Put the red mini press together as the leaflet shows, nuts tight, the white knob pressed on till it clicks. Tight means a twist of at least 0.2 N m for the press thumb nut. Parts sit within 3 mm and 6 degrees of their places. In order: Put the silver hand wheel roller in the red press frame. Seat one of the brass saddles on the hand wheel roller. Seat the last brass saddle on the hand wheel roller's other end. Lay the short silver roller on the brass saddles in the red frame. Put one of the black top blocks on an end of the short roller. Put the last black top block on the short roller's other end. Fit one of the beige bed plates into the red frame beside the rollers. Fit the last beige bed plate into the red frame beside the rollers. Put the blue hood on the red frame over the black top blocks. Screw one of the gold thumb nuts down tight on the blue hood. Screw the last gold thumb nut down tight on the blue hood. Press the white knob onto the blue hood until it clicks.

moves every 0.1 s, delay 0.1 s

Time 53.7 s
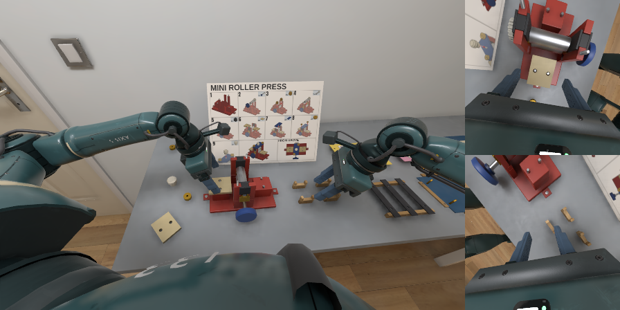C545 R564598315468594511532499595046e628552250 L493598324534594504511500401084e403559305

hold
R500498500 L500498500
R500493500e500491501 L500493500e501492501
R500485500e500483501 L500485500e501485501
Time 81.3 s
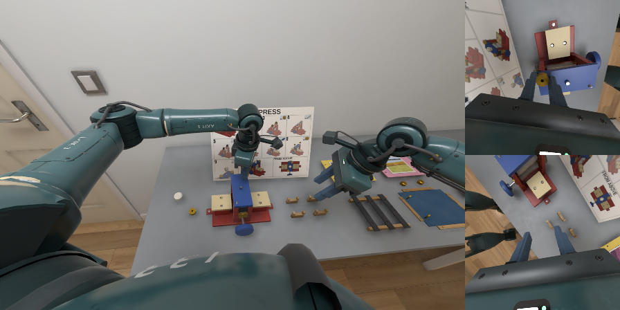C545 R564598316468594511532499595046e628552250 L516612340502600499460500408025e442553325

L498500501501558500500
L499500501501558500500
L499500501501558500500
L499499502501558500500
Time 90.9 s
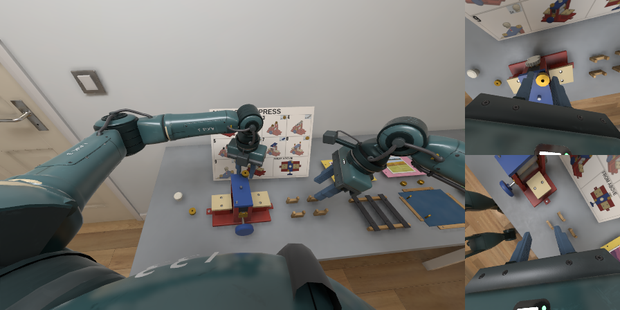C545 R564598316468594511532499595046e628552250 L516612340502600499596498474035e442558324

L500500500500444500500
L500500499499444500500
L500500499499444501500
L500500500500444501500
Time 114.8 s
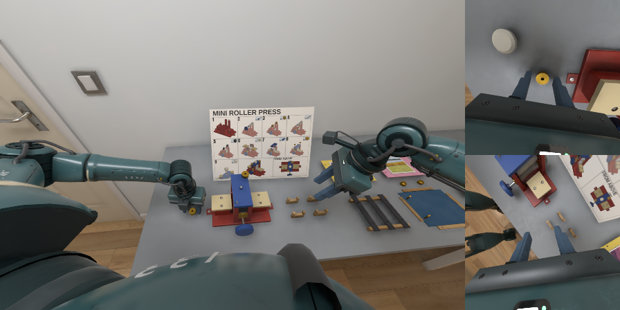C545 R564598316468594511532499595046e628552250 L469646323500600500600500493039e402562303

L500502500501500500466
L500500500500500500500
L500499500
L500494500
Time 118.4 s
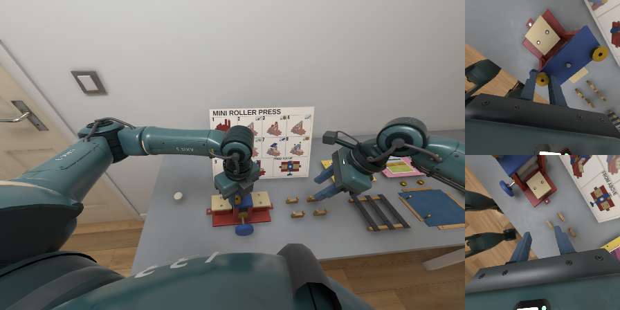C545 R564598316468594511532499595046e628552250 L508611314501600500581500559025e433561321

L500505500
hold
L500505500
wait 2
L500503501
L499502501
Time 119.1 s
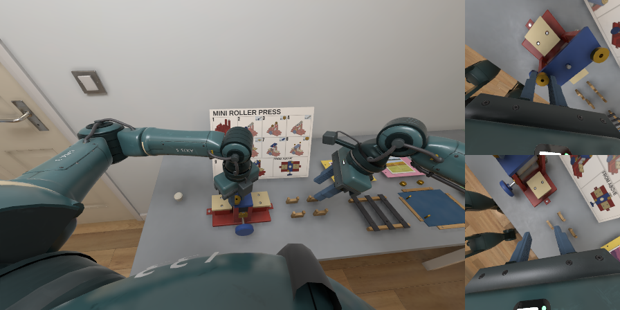C545 R564598316468594512532499595046e628552250 L508611314501600500581499559025e433562321

L499502500
L499502499500500500500
hold
L500502498
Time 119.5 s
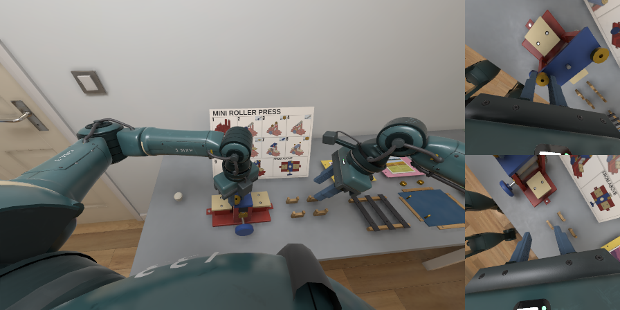C545 R564598316468594511532499595046e628552250 L508611314501600500581499559025e433562321

L501502498
L502502498
L502502500
L502502501
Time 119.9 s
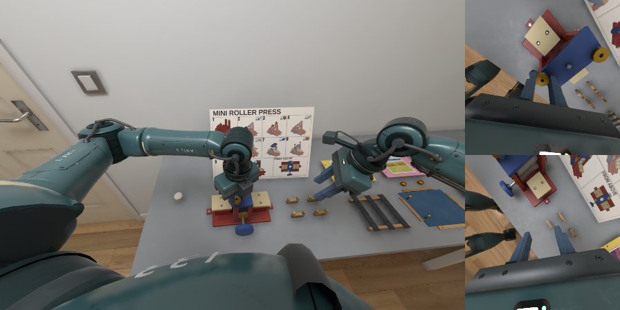C545 R564598316468594512532499595046e628552250 L508611314501600500581499559025e433562321

L500500501
L499499502
L498499502
L497499502
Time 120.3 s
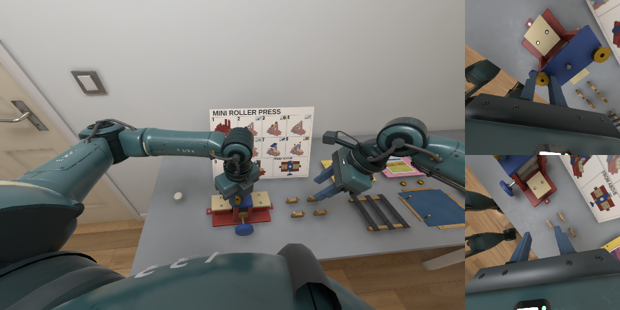C545 R564598316468594512532499595046e628552250 L508612314501600499581500558025e433562321

L498500501
L498500500
L499500500
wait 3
L499501500
hold
L499502500
hold
hold
L500502500500524500500
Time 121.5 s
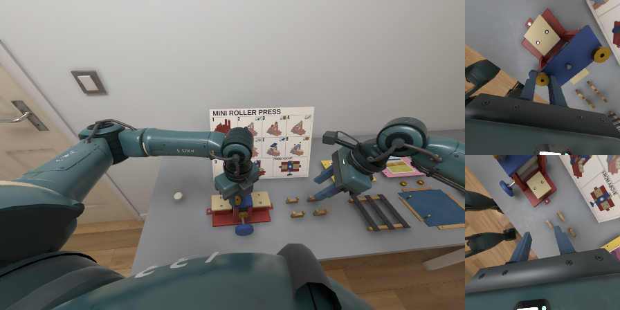C545 R564598316468594512532499595046e628552250 L508612314501600499581500559025e433562321

L500502500501548500500
L500502500501557499500
L500502500500557500500
L500502500500558500500e500489503
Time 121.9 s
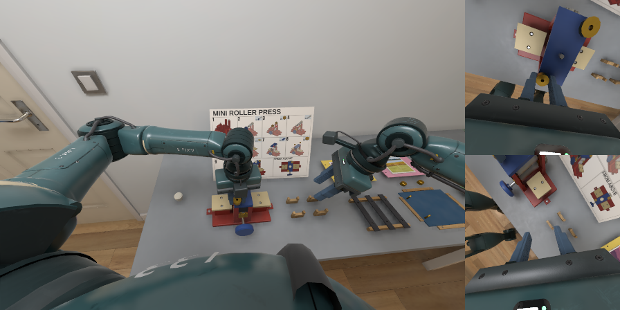C545 R564598316468594512532499595046e628552250 L509612314501600499600499506025e433560322

L500502501500558499500
L500502501501558500500
L500502501501557500500
L500502501500558500500
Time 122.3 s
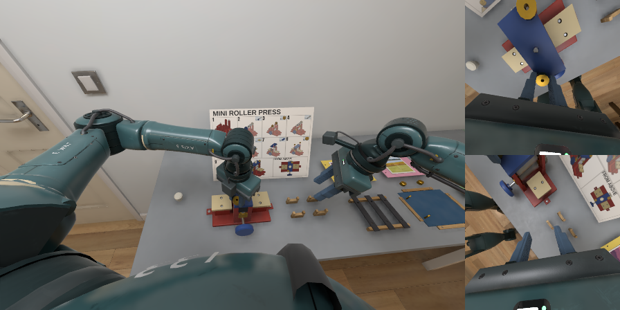C545 R564598316468594512532499595046e628552250 L509612314501600499569499428025e434556323

L500502501501558500500
L500502501501558500500
L500502501500558500500
L500501501501558500500
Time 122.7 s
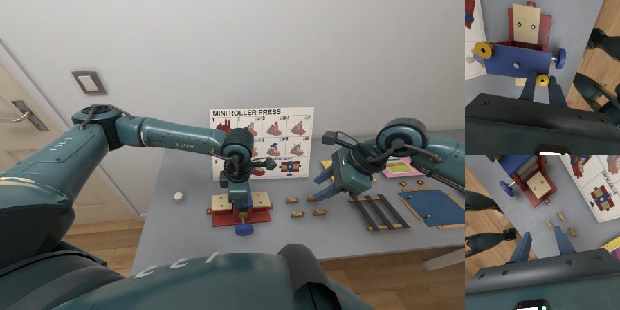C545 R564598316468594512532499595046e628552250 L509612314501600499490499400025e434553324

L500501501501557500500
L500501501501558500500
L500501501501558500500
L500500501501557500500
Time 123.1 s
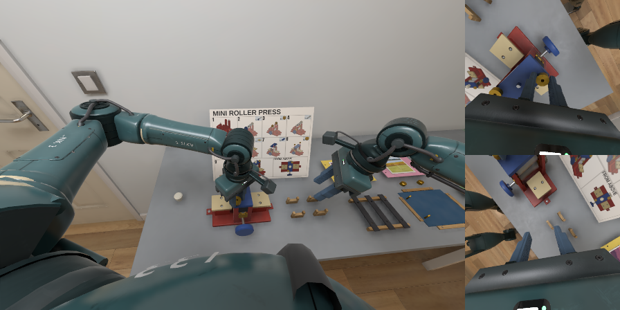C545 R564598316468594512532499595046e628552250 L509612314501600499418500443025e434551324

L500500501501557500500
L500500501501558499500e500491501
L500499501501557499500
L500499501501557500500
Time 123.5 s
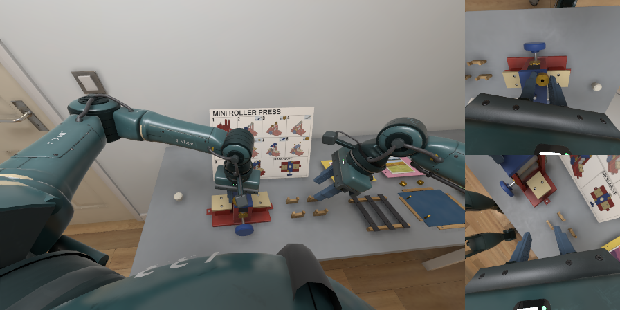C545 R564598316468594512532499595046e628552250 L509612314501600499404501526025e434548325

L500499501501557500500
L500498501501557500500
L500498502501553500500
L500498502501533500500
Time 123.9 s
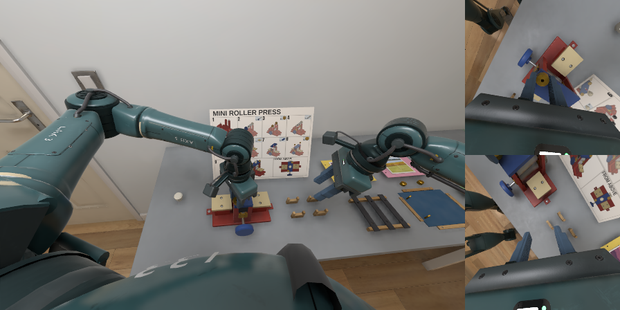C545 R564598316468594511532499595046e628552250 L508612314501600499457502590025e435545325

L500498501501512500500
hold
hold
L500499501500495500510
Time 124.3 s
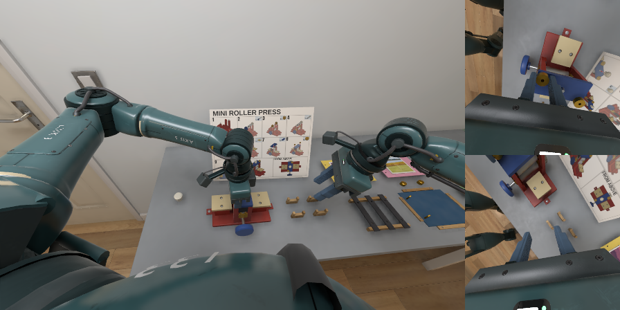C545 R564598316468594511532499595046e628552250 L508612314501600499486501599025e435545325

L500501501500488500500
L500502500500471500500
L500501499500454500500
L500500499500446500500e499502500
